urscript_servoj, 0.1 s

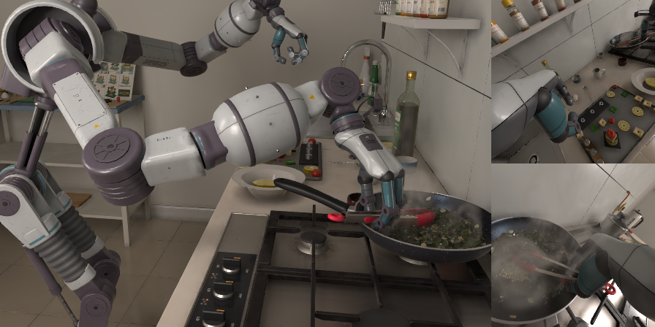R joints 60 58 -21 87 25 -99 77, 734 -684 98, 6 1 -100, 24 -97 1, 23, tips 22 35 153, 30 79 154, 6 78 154. L joints 92 40 -46 102 76 -84 21, 740 103 294, -9 -14 -99, -82 57 -1, 7, tips 24 -38 133, 26 -78 135, 9 -54 93. Torso joints 490. Base. Camera 355 -1470 480, 14 94 -32, 99 -15 0
servoj([1.0532, 1.0105, -0.3716, 1.5105, 0.4421, -1.7202, 1.3358]) # right
rq_move(205) # right
set_thumb([0.022, 0.035, 0.153]) # right
set_index([0.030, 0.079, 0.154]) # right
set_middle([0.006, 0.078, 0.154]) # right
servoj([1.6090, 0.6961, -0.8067, 1.7825, 1.3304, -1.4737, 0.3688]) # left
rq_move(239) # left
set_thumb([0.024, -0.038, 0.133]) # left
set_index([0.026, -0.078, 0.135]) # left
set_middle([0.009, -0.054, 0.093]) # left
set_torso([0.490])
set_base([0.000, 0.000, 0.0000])

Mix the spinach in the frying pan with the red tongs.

servoj([1.0542, 1.0106, -0.3719, 1.5107, 0.4424, -1.7213, 1.3351]) # right
rq_move(236) # right
set_thumb([0.024, 0.058, 0.146]) # right
set_index([0.029, 0.064, 0.149]) # right
set_middle([0.007, 0.068, 0.150]) # right
set_index([0.027, -0.078, 0.135]) # left
set_base([0.000, 0.000, 0.0001])
